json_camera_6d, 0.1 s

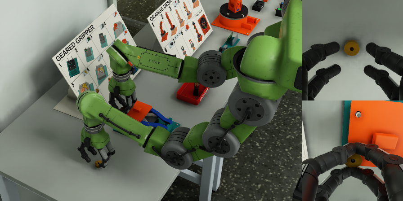R -101 30 1744, 0 74 67, 93 25 -28, 0, tips 19 -1 144, 18 6 147, -18 2 144, -18 -5 146. L -183 198 1622, 0 74 67, 87 33 -37, 34, tips 18 25 146, 18 -25 146, -18 -25 147, -18 25 146. Base. Camera 2130, 0 -74 -67
{"right": {"position": [-0.101, 0.030, 1.744], "rotation": [0.379, -0.622, 0.685, 0.925, 0.252, -0.284], "gripper": 0.000, "thumb": [0.019, -0.001, 0.144], "index": [0.018, 0.006, 0.147], "middle": [-0.018, 0.002, 0.144], "ring": [-0.018, -0.005, 0.146]}, "left": {"position": [-0.183, 0.198, 1.622], "rotation": [0.496, -0.587, 0.640, 0.868, 0.331, -0.369], "gripper": 0.034, "thumb": [0.018, 0.025, 0.146], "index": [0.018, -0.025, 0.146], "middle": [-0.018, -0.025, 0.147], "ring": [-0.018, 0.025, 0.146]}, "base": [0.000, 0.000, 0.000]}

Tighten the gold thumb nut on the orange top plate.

{"right": {"position": [-0.101, 0.030, 1.744], "rotation": [0.775, -0.427, 0.466, 0.632, 0.517, -0.577], "gripper": 0.000, "thumb": [0.019, 0.032, 0.116], "index": [0.018, -0.046, 0.095], "middle": [-0.018, -0.044, 0.098], "ring": [-0.018, 0.044, 0.097]}, "left": {"position": [-0.183, 0.198, 1.623], "rotation": [0.496, -0.587, 0.640, 0.868, 0.331, -0.369], "gripper": 0.034, "thumb": [0.018, 0.024, 0.146], "index": [0.018, -0.025, 0.146], "middle": [-0.018, -0.024, 0.146], "ring": [-0.018, 0.025, 0.146]}, "base": [0.000, 0.000, 0.000]}
